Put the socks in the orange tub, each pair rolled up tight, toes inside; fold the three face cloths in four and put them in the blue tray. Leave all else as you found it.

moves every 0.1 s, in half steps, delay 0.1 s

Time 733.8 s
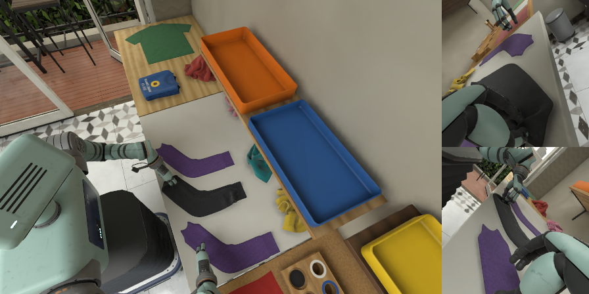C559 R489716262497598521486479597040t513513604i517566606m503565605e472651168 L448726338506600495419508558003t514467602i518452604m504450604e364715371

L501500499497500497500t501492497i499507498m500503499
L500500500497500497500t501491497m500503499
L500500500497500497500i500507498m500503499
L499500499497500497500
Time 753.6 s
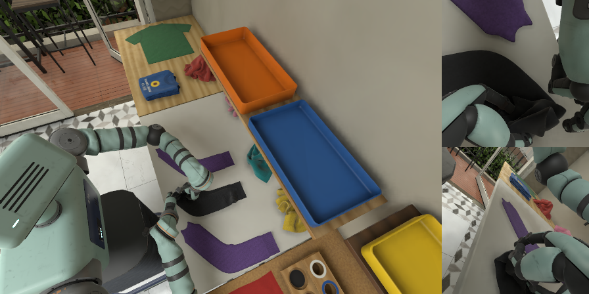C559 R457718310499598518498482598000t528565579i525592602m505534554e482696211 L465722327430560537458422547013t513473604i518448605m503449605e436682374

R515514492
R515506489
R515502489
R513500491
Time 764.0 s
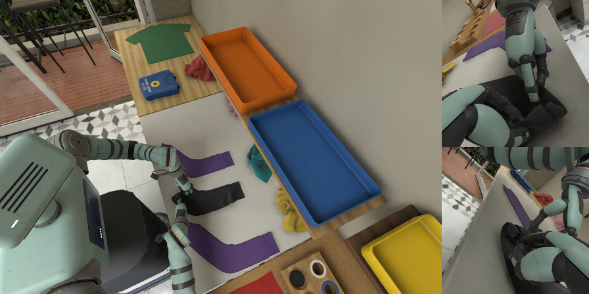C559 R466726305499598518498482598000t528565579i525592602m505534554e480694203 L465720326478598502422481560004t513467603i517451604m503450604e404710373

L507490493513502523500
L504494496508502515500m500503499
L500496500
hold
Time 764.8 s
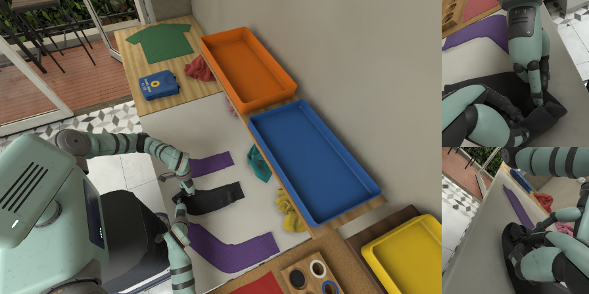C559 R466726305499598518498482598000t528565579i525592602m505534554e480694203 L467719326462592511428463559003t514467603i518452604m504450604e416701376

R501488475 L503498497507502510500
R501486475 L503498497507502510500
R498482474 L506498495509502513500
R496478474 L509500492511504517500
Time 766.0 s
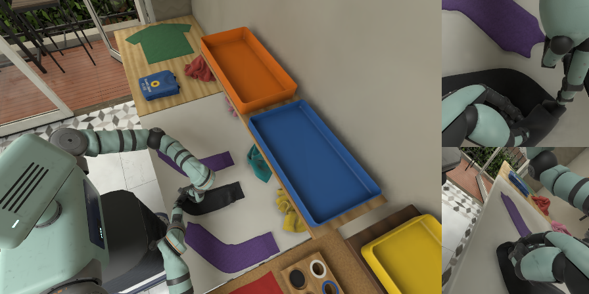C559 R464718300499598518498482598000t528565579i525593602m505534554e483688198 L472720322434567532452428551003t514467603i518452604m504450604e438683370

R508504517 L506502495507504510500
R501500507
hold
hold
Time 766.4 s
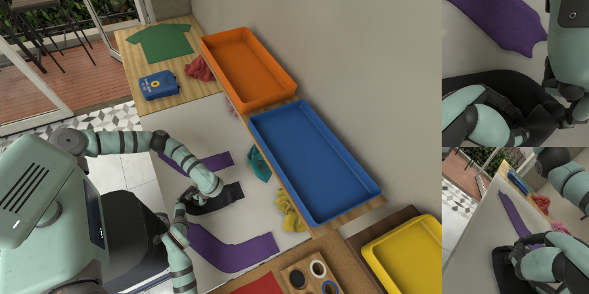C559 R466719303499598518498482598000t528565579i525593602m505534554e484689202 L474721320429559538460421547003t514467603i518452604m504451604e442679365

hold
hold
R506510503
R511520506
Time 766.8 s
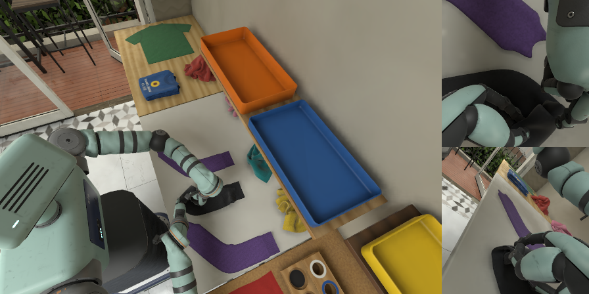C559 R467719304499598518498482598000t528565579i525593602m505534554e484689202 L474721321429559538459422547003t514467603i518452604m504451604e442679365

R513518502
R512514495
R509514492
R507512493i499499500
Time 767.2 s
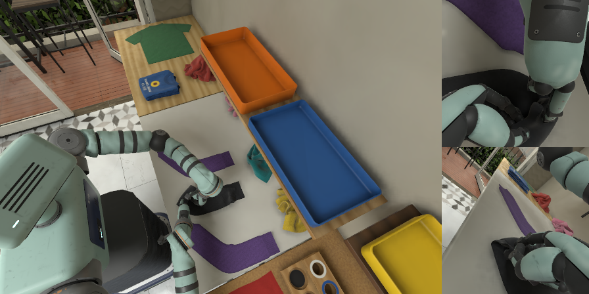C559 R470724303499598518498482598000t528565579i525593602m505534554e483690201 L474721321429559538459422547003t514467603i518452604m504451604e442679365

R504506496 L496496501t500493498i499505499m500502500
L494494503t499502500i500499500m500498500
L494492503t499509501i500494501m500494501
Ri498497501 L496492504t499508501i500496500m500496501
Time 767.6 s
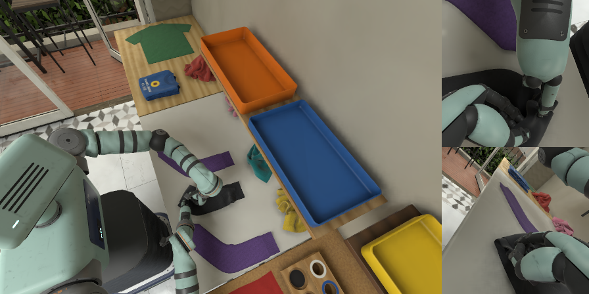C559 R471725303499598518497482598000t528565579i525594601m505534554e482690199 L473721321429559538459422547006t514468603i518450605m504450604e442679366

L496492504t499513501i500491500m500492501
L496490501t500505501i500495500m500497500
Ri499498501 L506486495t500508500i500490500m500493500
L519482488t500502500i500495500m500498500
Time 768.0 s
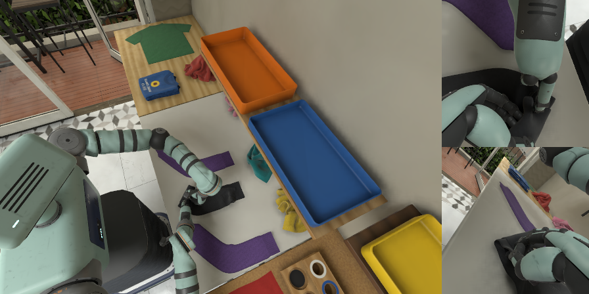C559 R471725303499598518498482598000t528565579i524592602m505534554e482690199 L473719321429560538459422547024t513479605i518442605m504443605e442678367

L525480486t500507500i500492500m500493500
L523482487t500502500i500499500m500497500
L510482493493498490500t500507500i500496500m500492500
Ri501500500 L497484500485494478500t500503500i500501500m500497500
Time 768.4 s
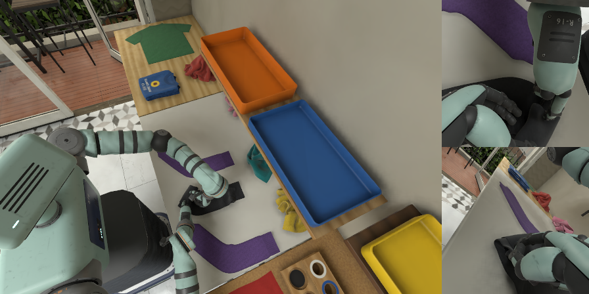C559 R471725302499598518498482598000t528565579i523591602m505534554e482690199 L478716318429560538459422547035t512484604i518435605m504437605e446675362

L491484505481494474500t500507500i500495500m500494500
L491484505481494474500t500502500i500499500m500499500e463542528
L493486504481494474500t500505500i500495500m500495500
Ri500501500 L493488504483494475500t500502500i500498500m500498500
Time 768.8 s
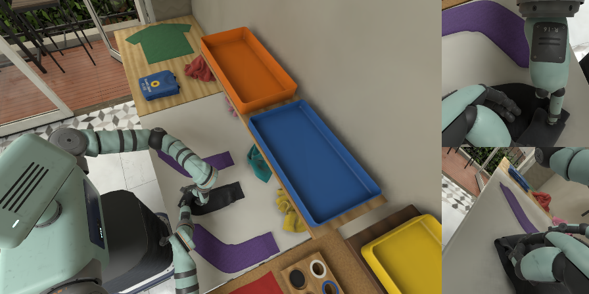C559 R471725303499598518498482598000t528565579i524591602m505534554e482690199 L478713318442577525443439555044t512489604i518432605m504432605e440681369

L493486504483494475500t500505500i500495500m500495500
L490486504483494475500t500502500i500498500m500498500
L487492506483496475500t500504500i500497500m500497500
L485498508481496474500m500498500e446556498
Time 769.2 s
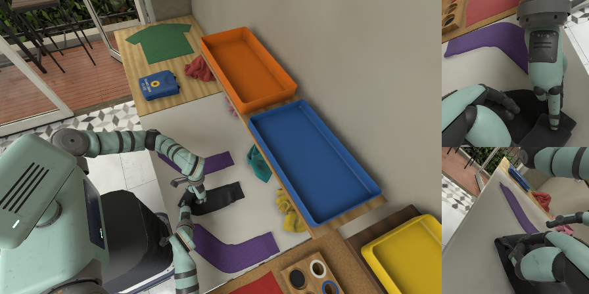C559 R471725302499598518498482598000t528565579i524593602m505534554e482690199 L477711319457590511430459559052t512493604i518428605m504428605e431690373

L484500509483496472500i500498500m500498500e440560490
L484500509484494474500i500498500m500498500e438556489
L484502509484494474500
L484502509484496474500t500501500
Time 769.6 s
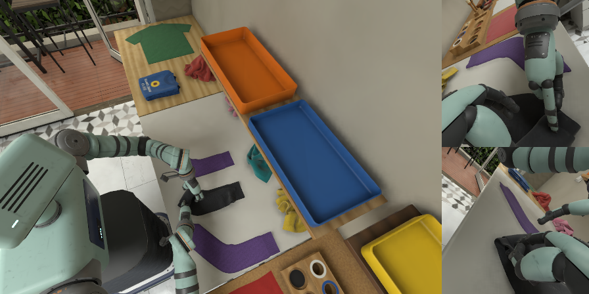C559 R471725303499598518498482598000t528565579i524593602m505534554e482690199 L475712320476597497422483560057t512495605i518426605m503426605e418702372

Ri500499500 L484502509484496474500
L484502509484496474500t500502500i500499500m500499500
L484502509484494474500
L484502509486494475500e435536464
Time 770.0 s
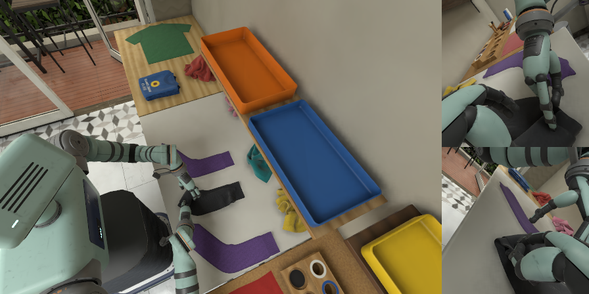C559 R471725303499598518498482598000t528565579i524592602m505534554e482690199 L472713322497599484419507558059t512496605i518425605m503425605e403712368

L490500507491498484500e460522474
hold
hold
hold
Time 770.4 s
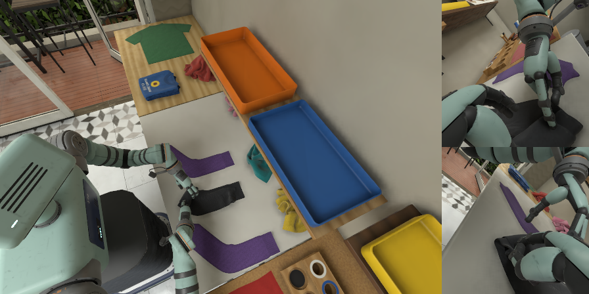C559 R471725303499598518498482598000t528565579i524592602m505534554e482690199 L471713323506597479419518556060t512497605i518425605m503425605e394717364

L493504501499500496500t501498500i500502500m500502500
L489512502499498490500t501496500i500503500m500501500
L487514504501498486500t500498500i500502500m500502500
L487514504499498484500t500495500i500505500m500505500
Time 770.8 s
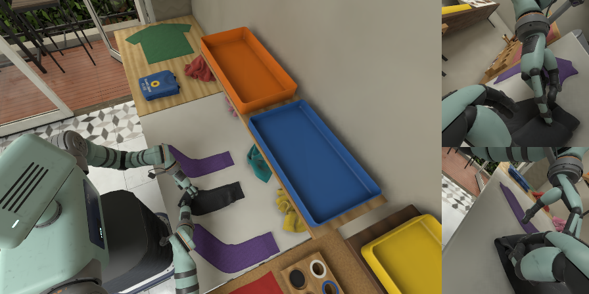C559 R471725303499598518498482598000t528565579i524592602m505534554e482690199 L470716323511597478419522555056t513495605i518427605m503426605e390718362

L487514504499500484500
L488514505499500487500i500503500m500501500
Ri500501500 L493514504t500499500i500502500m500502500
L496514501500500497500t500498500i500502500e487504482
